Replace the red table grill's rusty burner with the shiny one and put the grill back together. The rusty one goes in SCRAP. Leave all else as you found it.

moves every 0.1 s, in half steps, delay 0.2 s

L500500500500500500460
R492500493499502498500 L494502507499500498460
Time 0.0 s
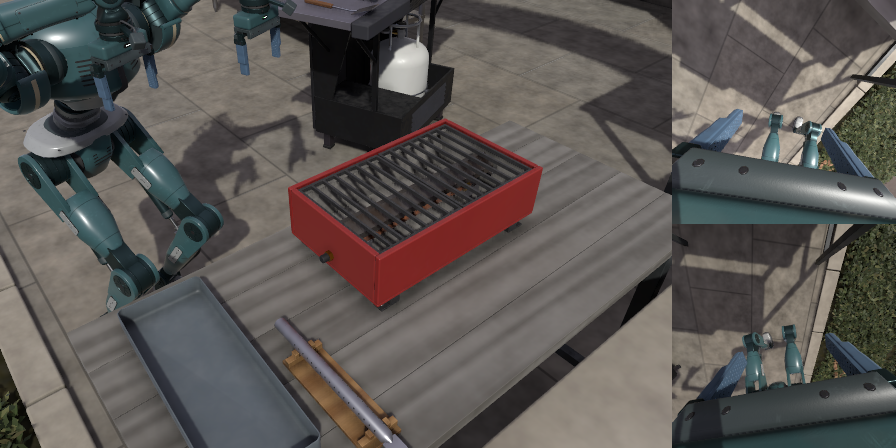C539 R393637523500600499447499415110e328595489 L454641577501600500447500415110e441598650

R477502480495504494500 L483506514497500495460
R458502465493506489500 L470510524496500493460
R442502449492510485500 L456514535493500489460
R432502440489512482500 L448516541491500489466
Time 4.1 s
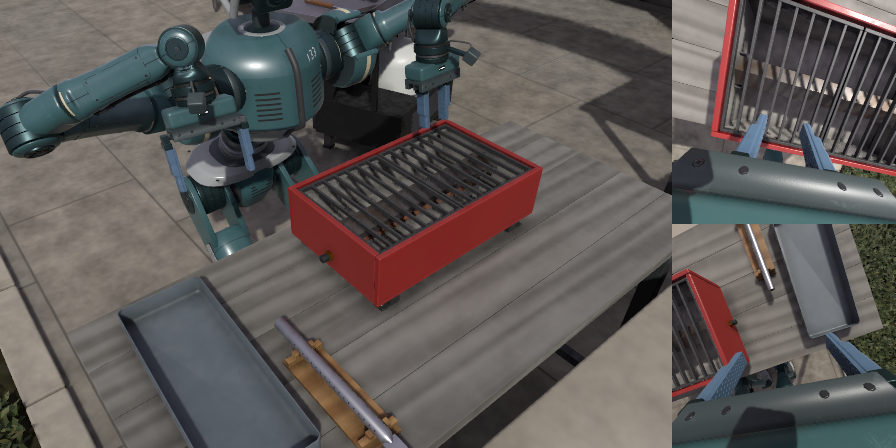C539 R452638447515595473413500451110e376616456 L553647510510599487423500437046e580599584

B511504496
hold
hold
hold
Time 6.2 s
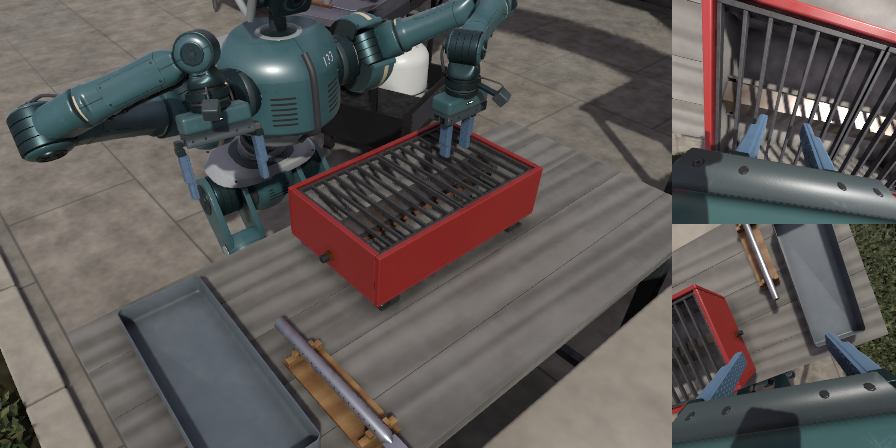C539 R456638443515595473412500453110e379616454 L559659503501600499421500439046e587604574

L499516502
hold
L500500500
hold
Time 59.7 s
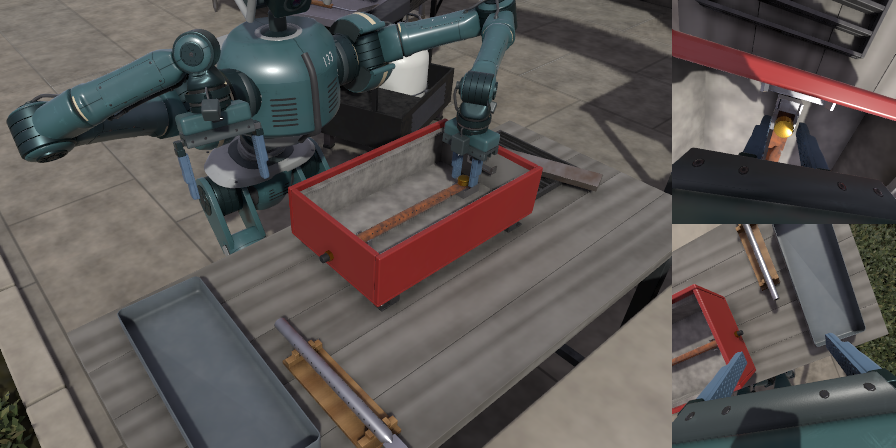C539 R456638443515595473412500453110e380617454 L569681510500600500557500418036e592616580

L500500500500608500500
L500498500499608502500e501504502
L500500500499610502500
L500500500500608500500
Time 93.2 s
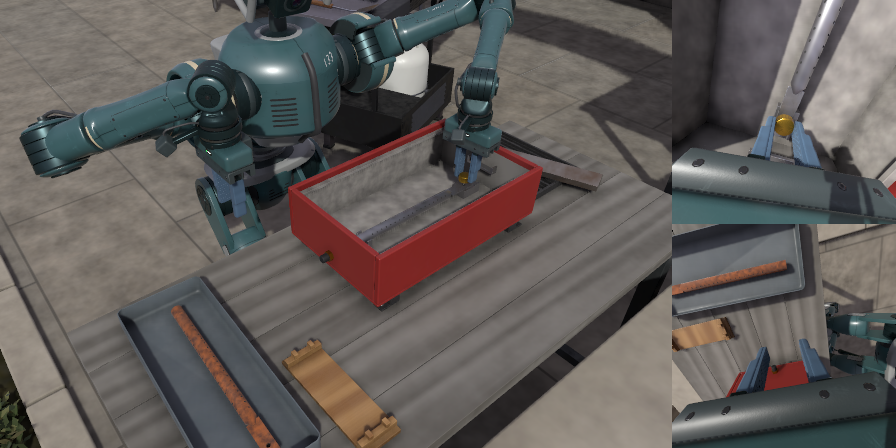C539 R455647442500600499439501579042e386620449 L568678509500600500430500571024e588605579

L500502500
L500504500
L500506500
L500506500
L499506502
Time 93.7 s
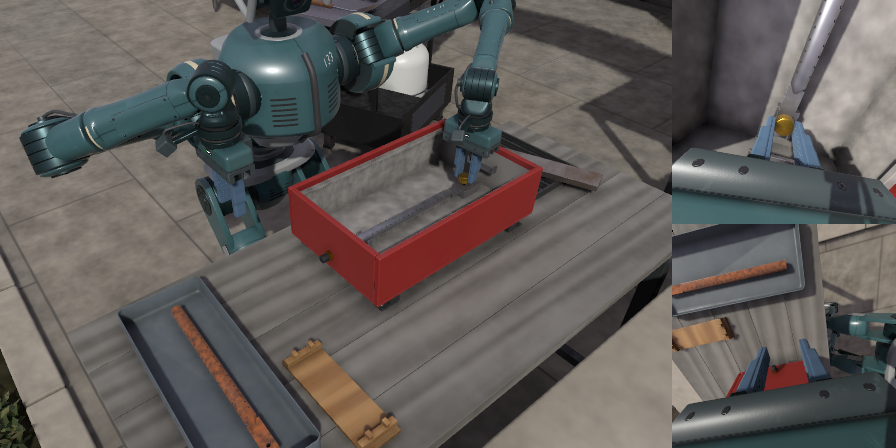C539 R455647442500600499439501579042e386620449 L569679509500600500430500571024e588605579

L499504504
L499504502
L500506500
hold
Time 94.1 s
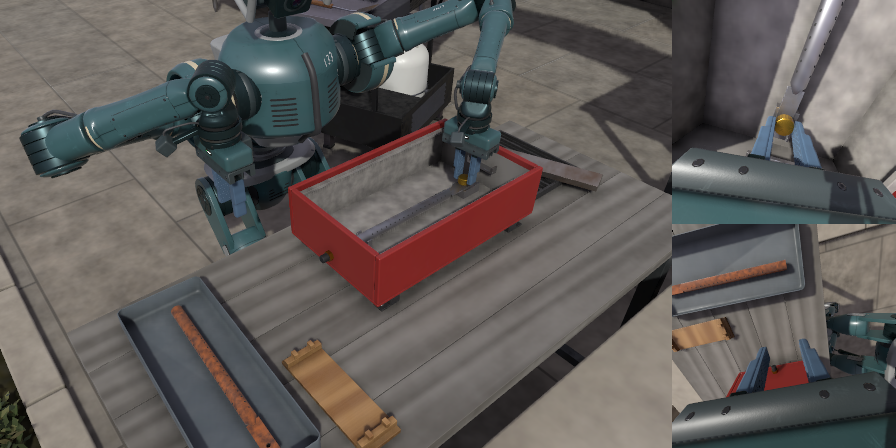C539 R455647442500600499439501579042e386620449 L568680510500600500430500571024e588606579

L500500500
hold
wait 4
L500500500500514500500
L500500500500532500500
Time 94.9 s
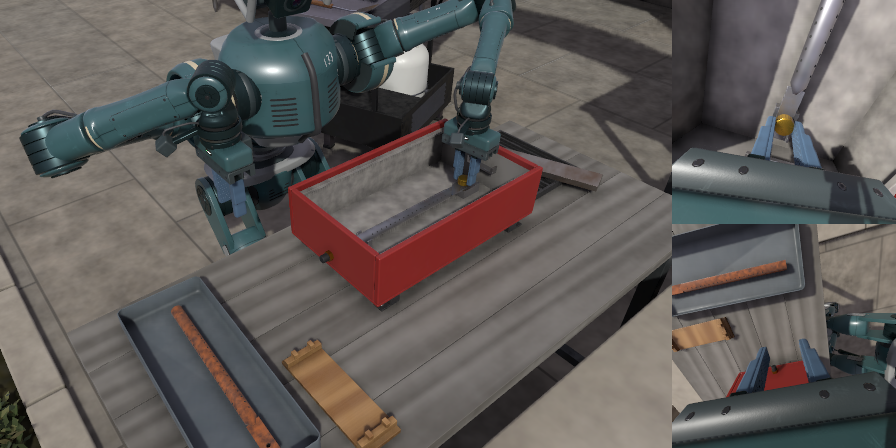C539 R455647442500600499439501579042e386620449 L568681510500600500430500571024e589606579

L500500500500564500500
L500500500500592500500
L500500500500606500500
L500500500500608500500e504510501
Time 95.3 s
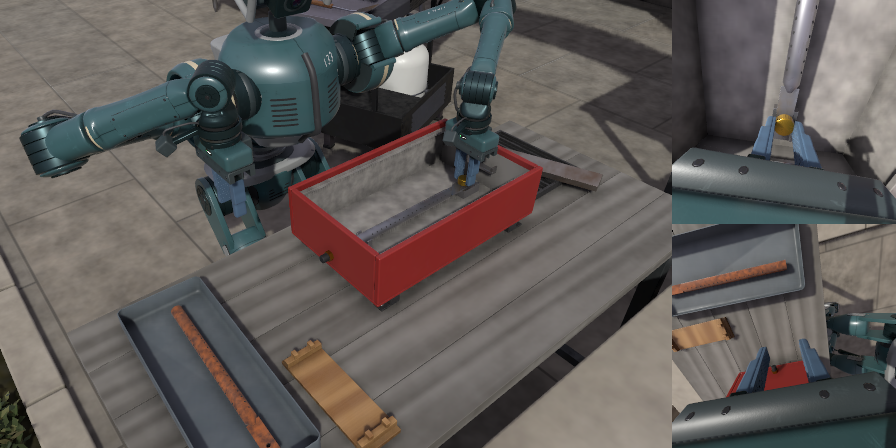C539 R455647442500600499439501579042e386620449 L568681510500600500459500591024e590608579

L500500500499608502500
L499500502499610502500
L499500502500610500500e503508503
L499500502500610500500
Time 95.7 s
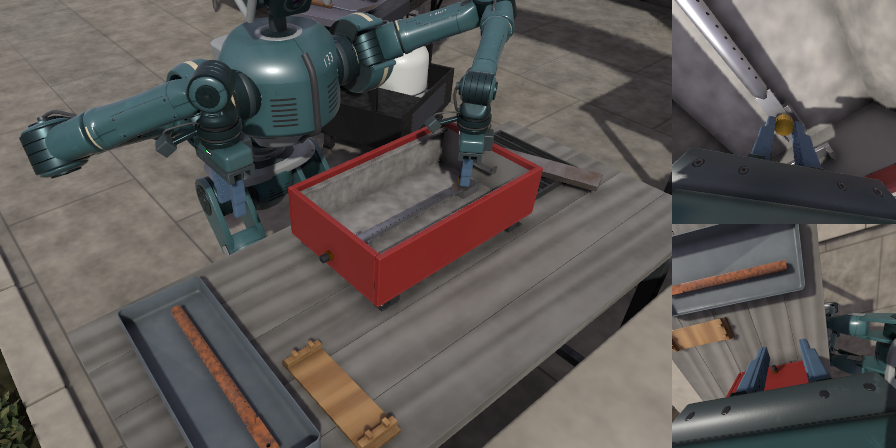C539 R455647442500600499439501579042e386621449 L568681509500600500528500596024e590610580

L499500502499610502500
L499500502499608502500
L501500502500608500500e503508503
L501502502500610500500
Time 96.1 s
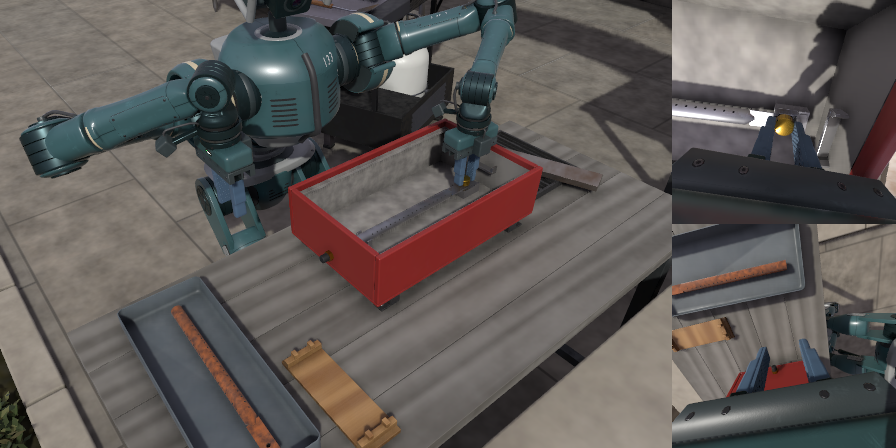C539 R455647442500600499439501579042e386621449 L568681509500600500593500536024e591614580

L501502502499610502500
L501502502499610502500e501508502
L501502502502608501500
L501502502502608501500
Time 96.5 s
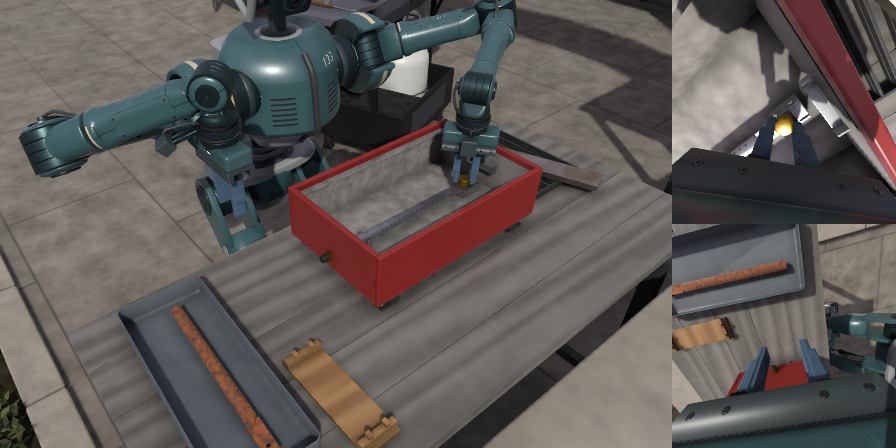C539 R455647442500600499439501579042e386620449 L568681509500600499594499465024e592616580

L503502503500610500500
L503502503500610500500e502508501
L503502503500608500500
L504502501500608500500
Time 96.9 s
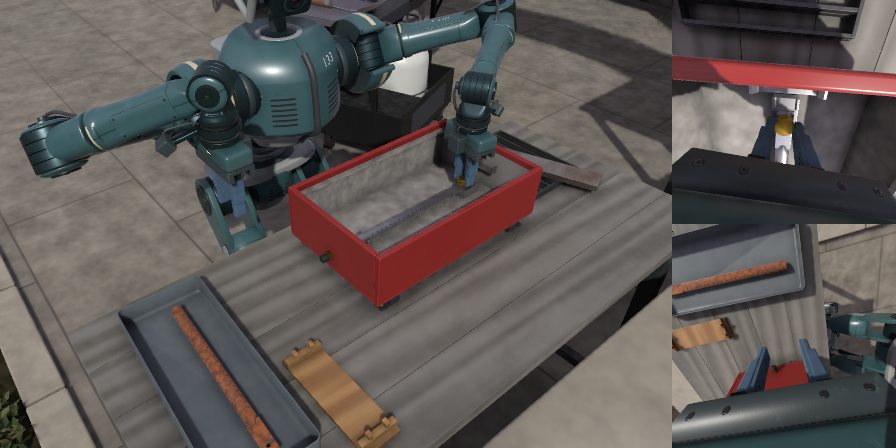C539 R455647442500600499439501579042e386621449 L568681509500600499539499408024e593618580

L504502501500610500500e501504498
L504502501500610500500
L502502501500608500500
L502502501500608500500
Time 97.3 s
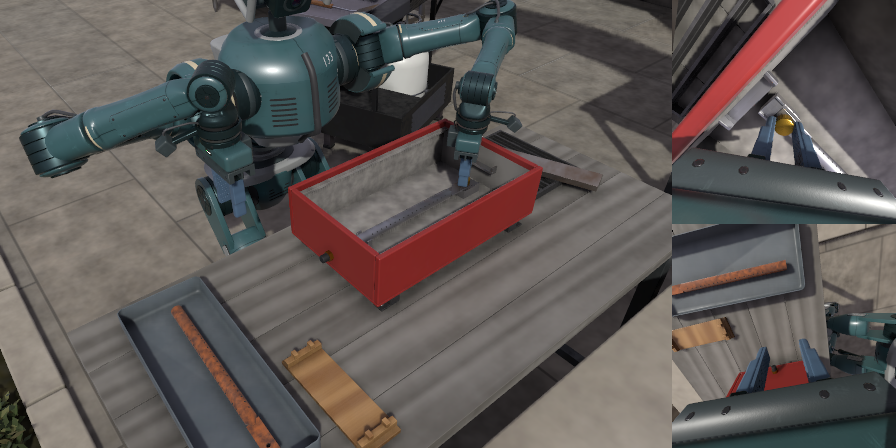C539 R455647442500600499439501579042e386620449 L568681510500600500450500414024e593619580

L502502501500608500500e500504500
L502502501500602500500
L502502501500564500500
L500502500500524500500
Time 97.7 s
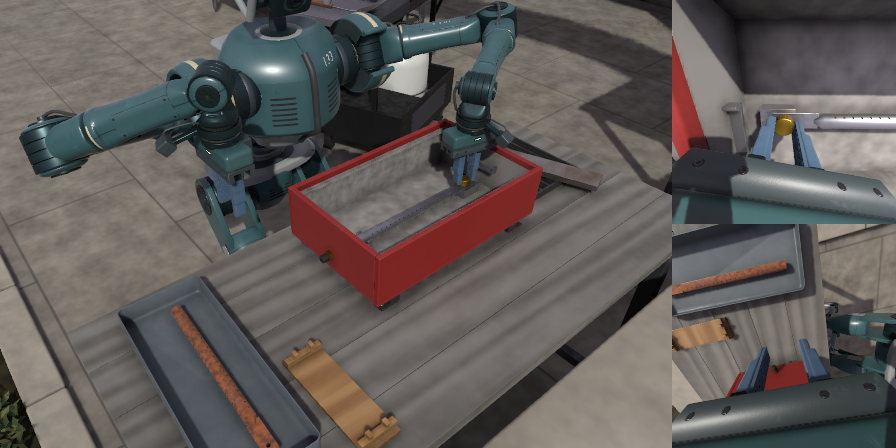C539 R455647442500600499439501579042e386621449 L568681510500600500403500476024e593621580

hold
hold
L500502500500486500512
L500502500500468500500
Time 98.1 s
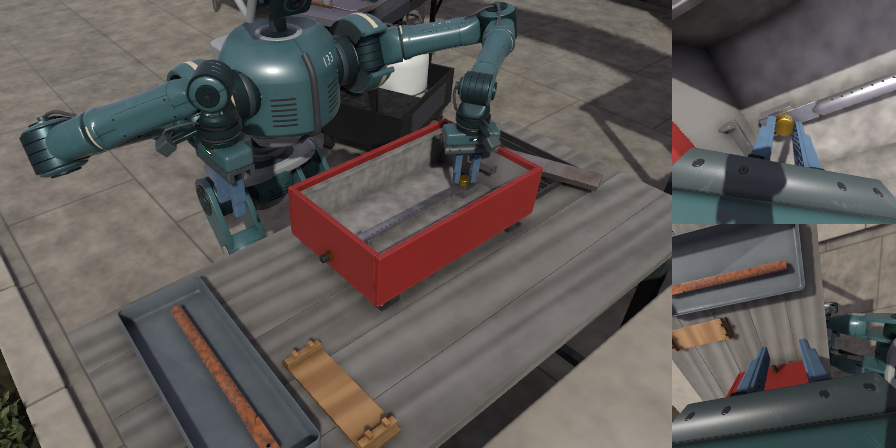C539 R455647442500600499439501579042e386621449 L568681510501600500400501495024e593621580

L501502498500436500500
L501500498500406500500e498490499
L500500500500394500500
L500498500500390500500
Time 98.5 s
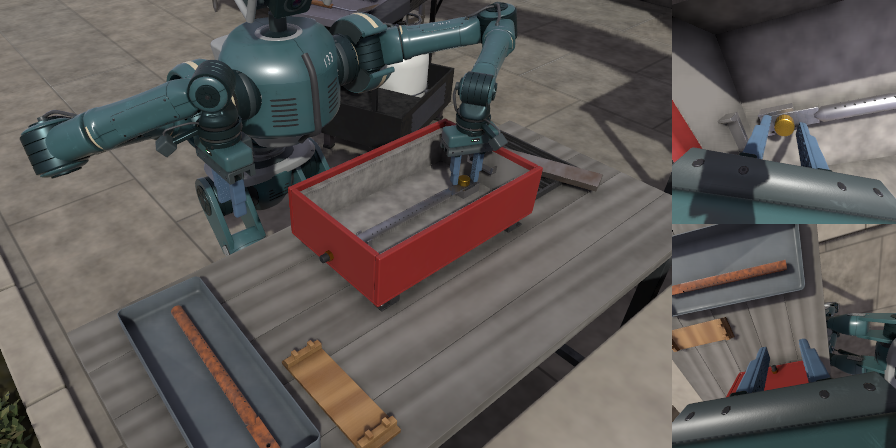C539 R455647442500600499439501579042e386621449 L568681510500600500405500470036e593621580

L500500500500392500500e499490504
L500500500501392498500
L500500500501392498500
L500500500500392500500e498494499
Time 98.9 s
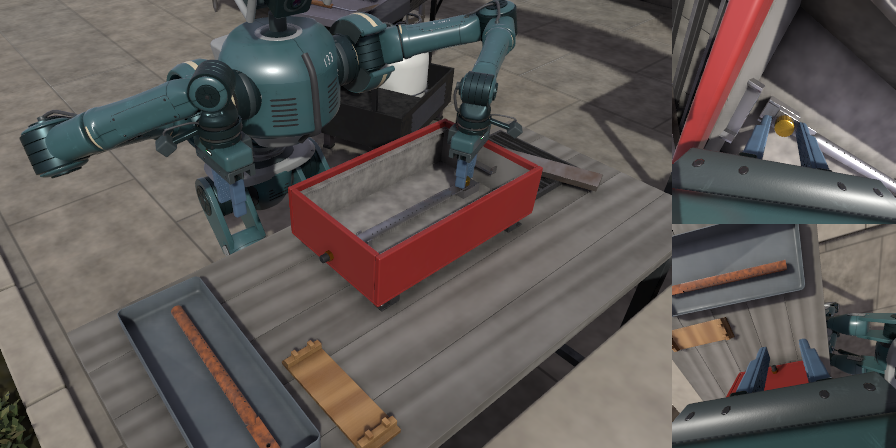C539 R455647442500600499439501579042e386620449 L568681510500600500465500406036e593618580

L502500501500390500500
L500500500500390500500e498488501
L500500500500390500500
L500500500501392498500
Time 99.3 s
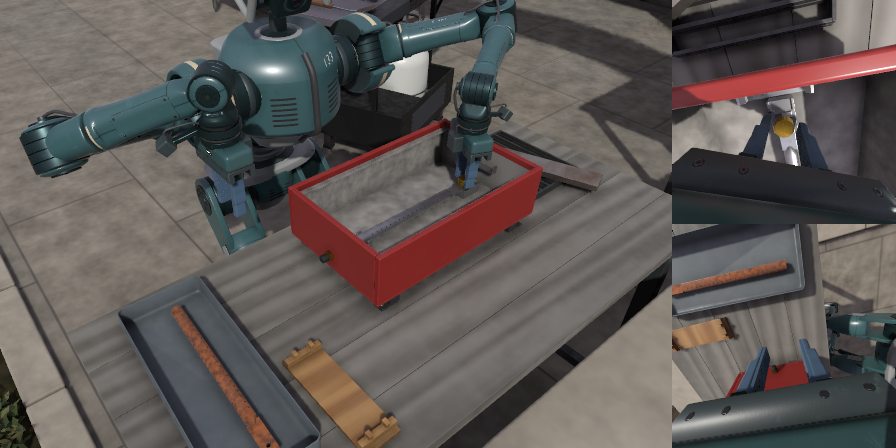C539 R455647442500600499439501579042e386620449 L569681510500600500544500410036e592617580

L500500500501390498500e496488499
L500500500500392500500
L500500500500390500500
L500500500501390498500
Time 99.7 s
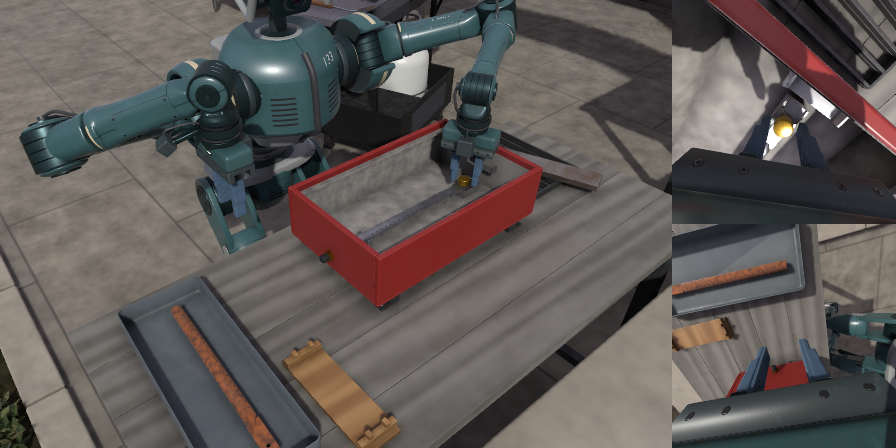C539 R455647442500600499439501579042e386621449 L568681510500600500596500471036e592615580

L500500500501390498500e496484499
L500500500500390500500
L500498500500390500500
L500500500500390500500e494488498
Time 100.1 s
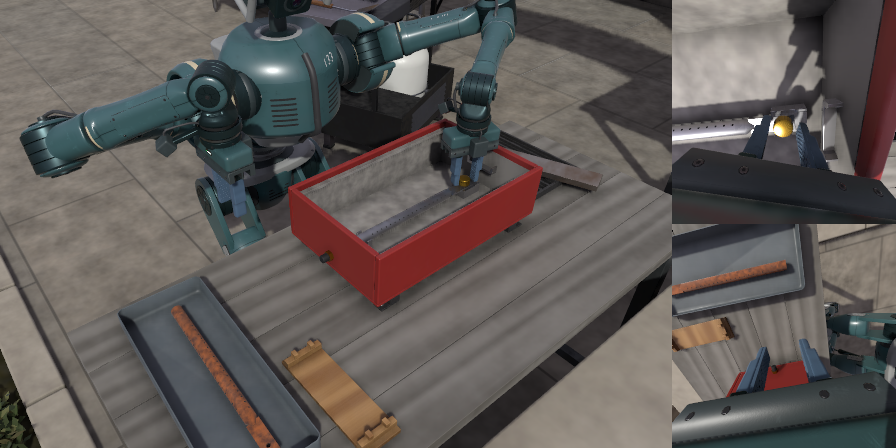C539 R455647442500600499439501579042e386620449 L568681510500600500591500541036e591613580

L500500500501392498500
L500500500501392498500
L500500500500392500500
L500500500500392500500e494484498
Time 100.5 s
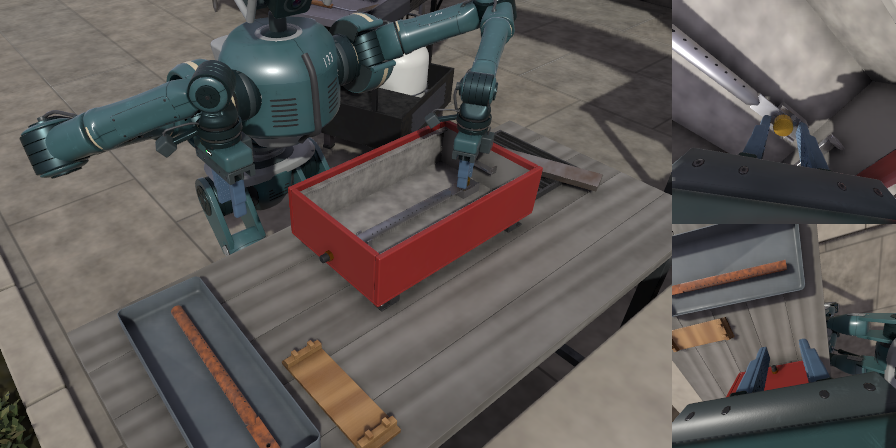C539 R455647442500600499439501579042e386621449 L568681510500600500532500595036e590611580

L500498500500392500500
L500500500500398500500
L500500500500436500500
L500500500500476500500
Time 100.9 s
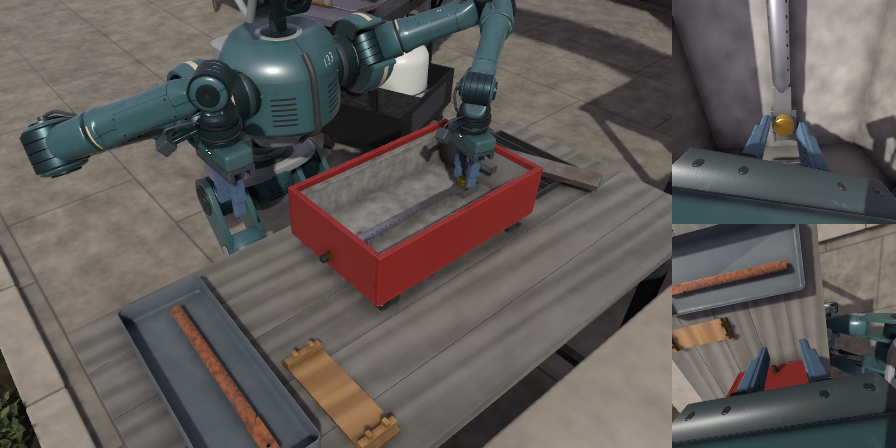C539 R455647442500600499439501579042e386621449 L568681510500600500445500584036e589607580

hold
hold
L500500500500514500464
L500500500500532500500
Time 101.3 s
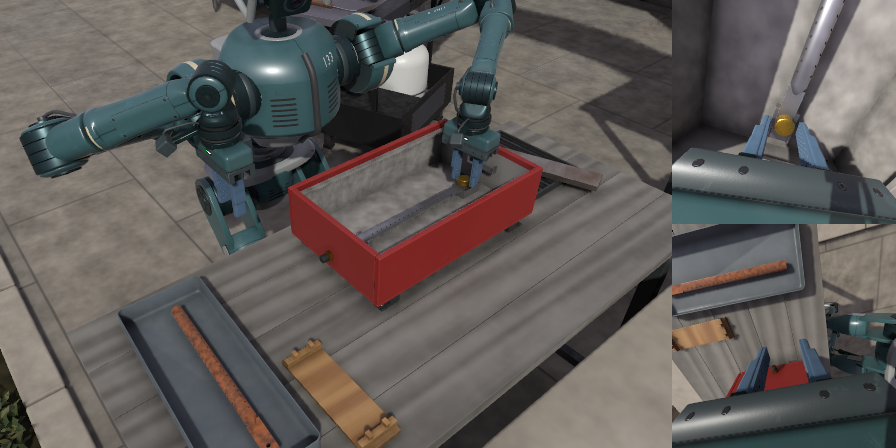C539 R455647442500600499439501579042e386621449 L568681510500600500430500571036e589607579

L500500500500564500500e501502498
L500500500500594500500
L500500500500606500500
L500502500500610500500
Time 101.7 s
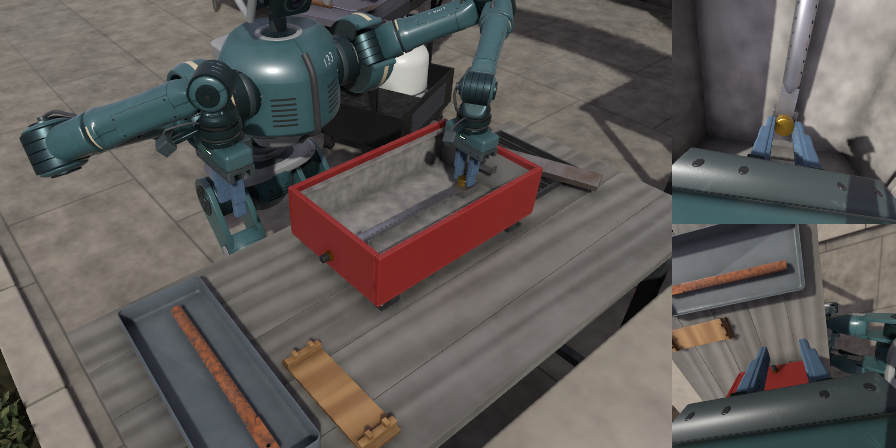C539 R455647442500600499439501579042e386620449 L568681510500600500459500591024e589608579

L500502500500610500500e504512499
L499502502500610500500
L499502502500610500500
L499502502500610500500e503510503
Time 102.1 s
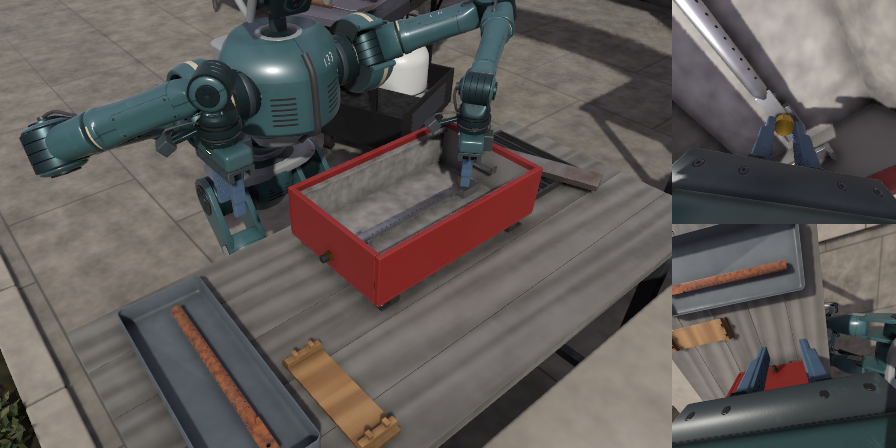C539 R455647442500600499439501579042e386620449 L568681509500600500538500592024e591611580

L499502502502610501500
L499502502502608501500
L501502502499608502500
L501502502499610502500e503508505
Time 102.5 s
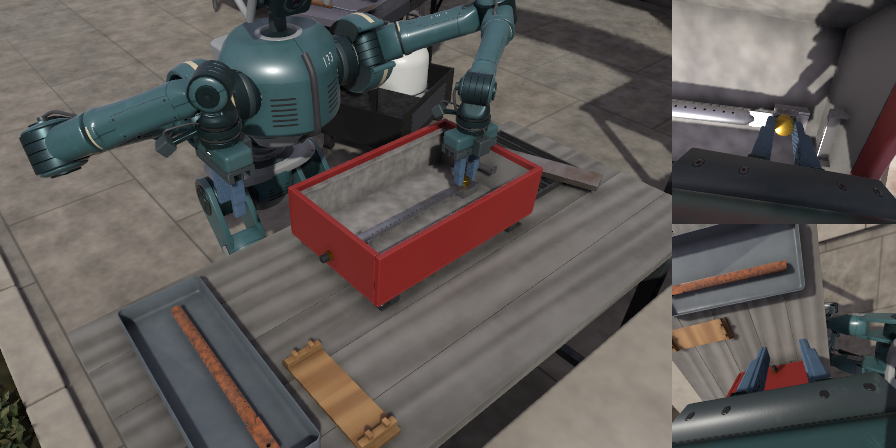C539 R455647442500600499439501579042e386621449 L568681509501600500594499535024e591614580

L501502502502610501500
L501502502502610501500
L501502502502608501500
L501502502500608500500e501506498
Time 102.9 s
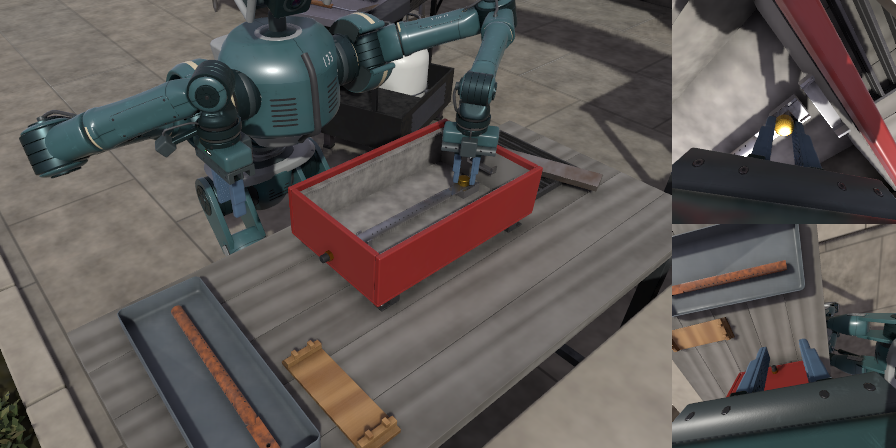C539 R455647442500600499439501579042e386620449 L568681509500600500589499455024e592616580

L501502502500610500500
L501502502502610501500
L503502503502610501500
L504502501500608500500e501504502
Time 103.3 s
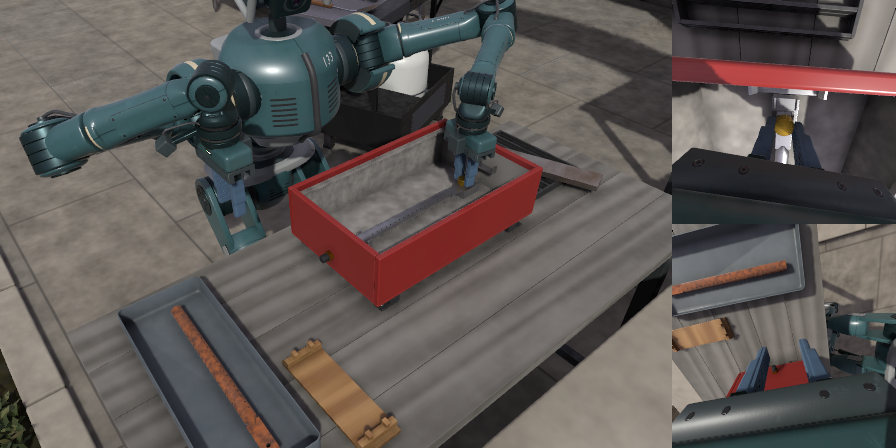C539 R455647442500600499439501579042e386620449 L568681509500600499528499404024e593618580

L502502501500610500500
L502502501502608501500
L502502501502610501500
L502502501500610500500e501504502
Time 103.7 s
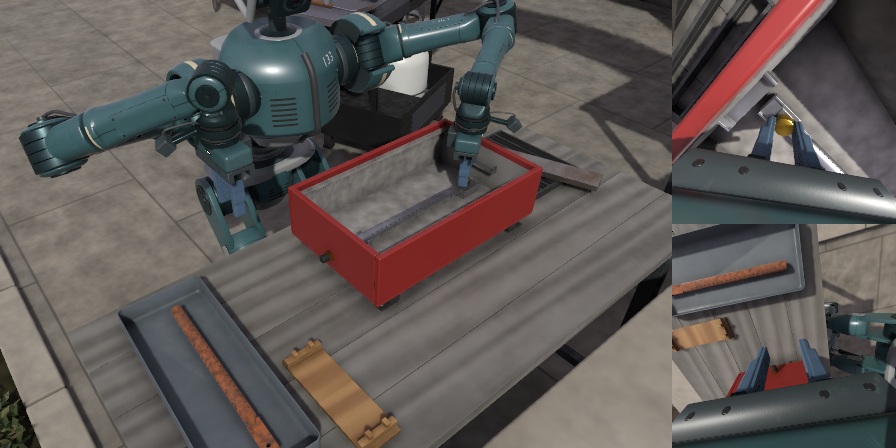C539 R455647442500600499439501579042e386620449 L568681510500600500449500414024e593620580

L502502501500610500500
L502502501500602500500
L502502501500566500500
hold
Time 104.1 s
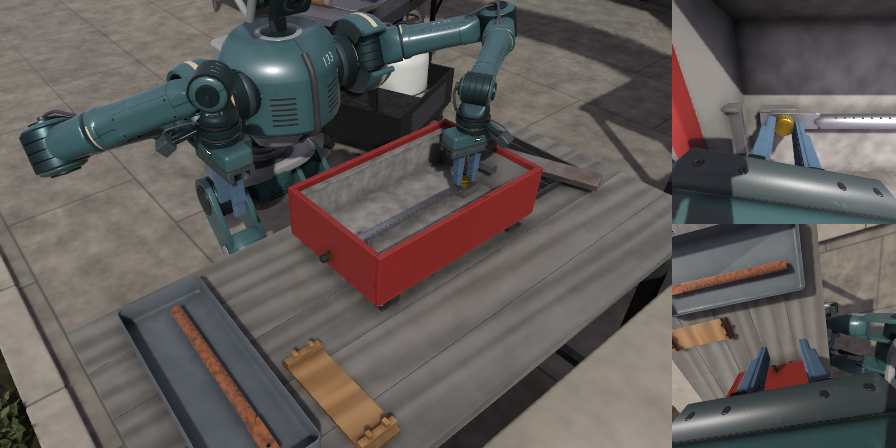C539 R455647442500600499439501579042e386620449 L568681510501600500405500468024e593621580

hold
hold
L500502500500486500512
L500502500500468500500
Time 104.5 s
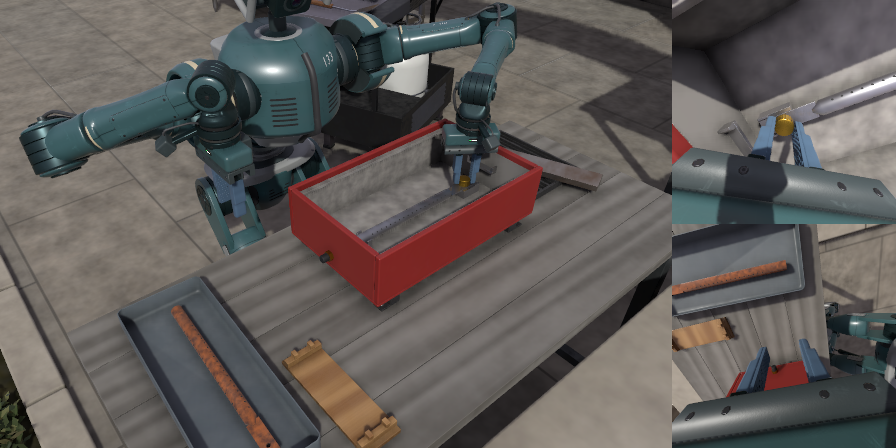C539 R455647442500600499439501579042e386620449 L568681510501600500400501496024e593622580

L500502500500436500500e498490499
L500500500500408500500
L501498498500394500500
L500500500500390500500e498492499
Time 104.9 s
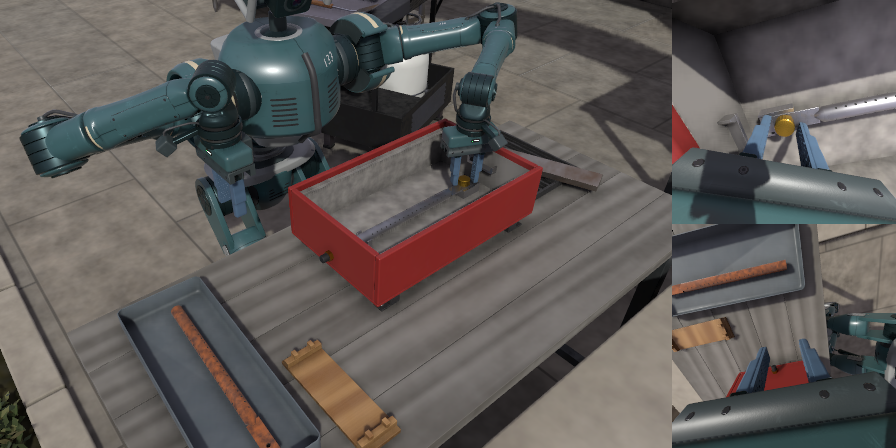C539 R455647442500600499439501579042e386620449 L568682510500600500404500471036e593621580

L500500500500390500500
L500500500500392500500
L500500500500390500500e496488499
L500500500500390500500
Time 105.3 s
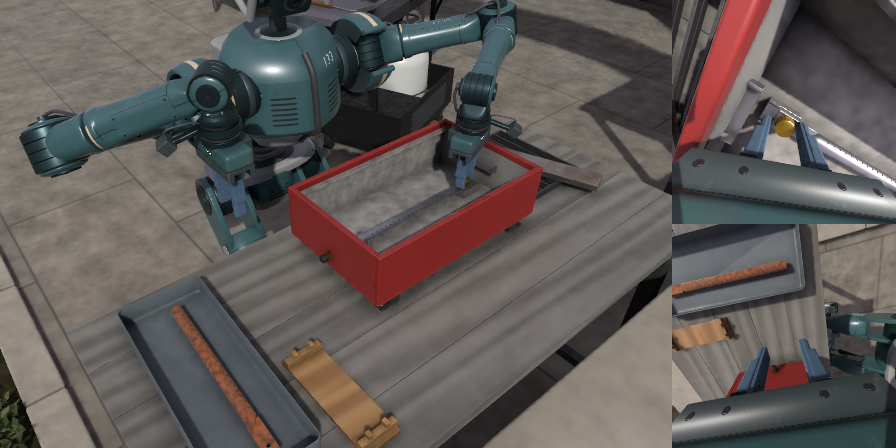C539 R455647442500600499439501579042e386620449 L568681510500600500464500407036e593619580

L500498500501392498500
L500500500501392498500
L500500500500390500500e498490501
L500500500500390500500
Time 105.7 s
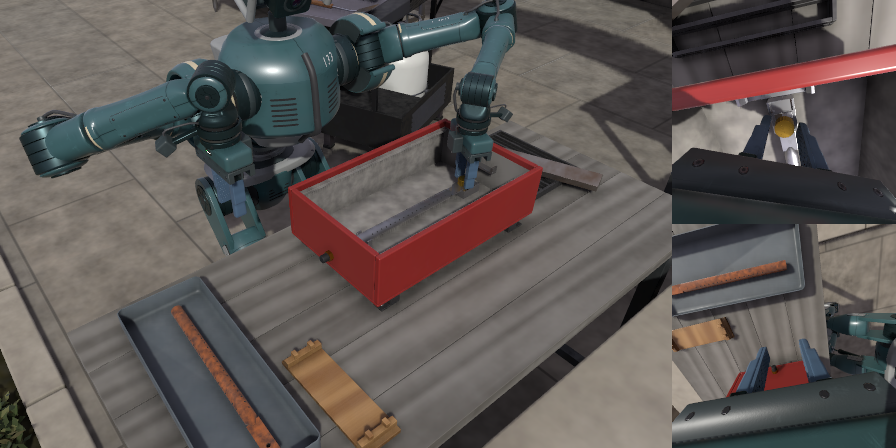C539 R455647442500600499439501579042e386621449 L568681510500600500534500406036e593618580

L500500500500392500500
L500500500500390500500e496488499
L500500500501390498500
L501500498501390498500
